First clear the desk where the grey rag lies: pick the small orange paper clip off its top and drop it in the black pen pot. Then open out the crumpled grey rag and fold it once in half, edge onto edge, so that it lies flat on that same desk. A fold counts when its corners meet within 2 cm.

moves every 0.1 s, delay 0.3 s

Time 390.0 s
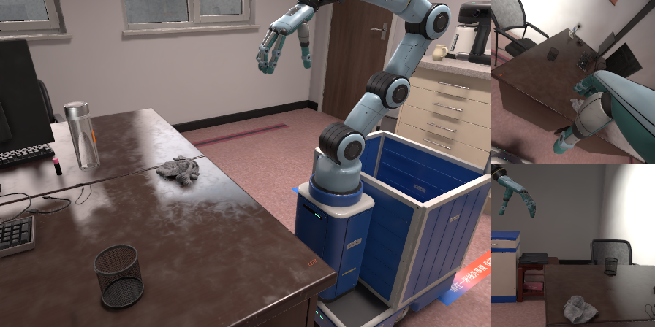C527 R531544496500600500414500449114t518487647i525624648m505625649r485625645l467623622e652519554

hold
Rm500498500
Ri497500500m500477498r500488501l500497501
Ri495500500m500448482r500451492l502474508
Ri494500499m502437454r502431465l507437495
Rm503457450r503444438l509430461
Ri498502499m502483467r503476447l506457446
Rl501490460
Rm500499493l500501485
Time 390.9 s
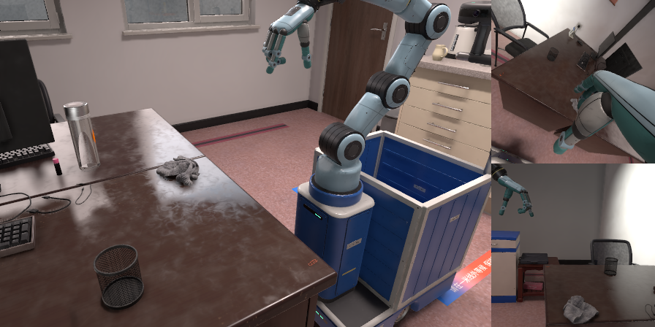C527 R531544496500600500414500449083t518487647i519620649m507555606r487552607l473556614e652519554

Ri499500500m500500494r500500498l500502493
R501503496500502500500t500503501i500496500
R501507490500505500500t500507501i500493500
R502511484500508500500t500510501i500491500
R503514479500510501500t500510500i500491500
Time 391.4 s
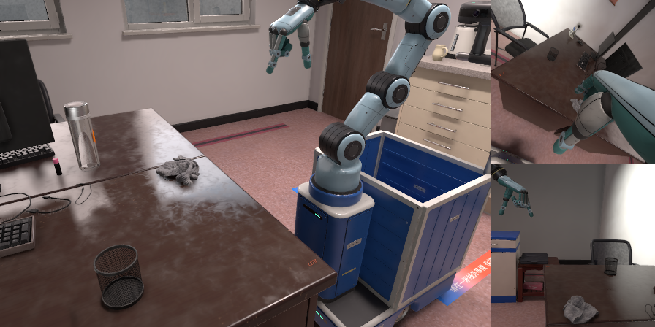C527 R531545496500600500413500450080t518488647i518619649m507552589r488548579l474547571e652519555

R503516476500511501500t500510500i500490500
R503518473500513501500t500510500i500490498
R503520471500514501500t500510500i500490492
R504521468500516501500t500510495i500490486
R505524464500518501500t500510488i501491484
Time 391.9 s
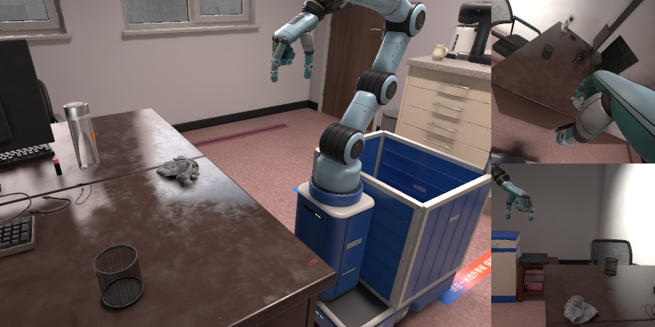C527 R533551487499600501407500463055t518504648i518602649m507552588r488548579l474547571e636518575

R505526460500519501500t500509484i501492489
R505528458500520501500t501507485i502491495
R505529457500521501500t501508491i501490499
R505529457500521501500t501509497i501493500
R505529458500521501500t501510499i501495500
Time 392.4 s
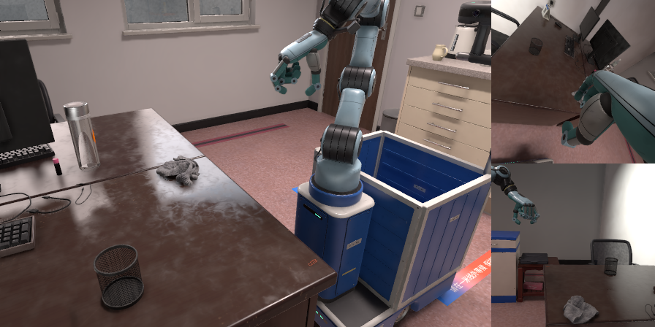C527 R534561472498600502401498490030t519521632i520585630m507552588r488548579l474547571e608511578

R505529458500521501500i501496500
R505529458499521501500t501506500i500497500
R505529457499521501500t500501500
R505529458500520501500t500501500
R505529458500520500500
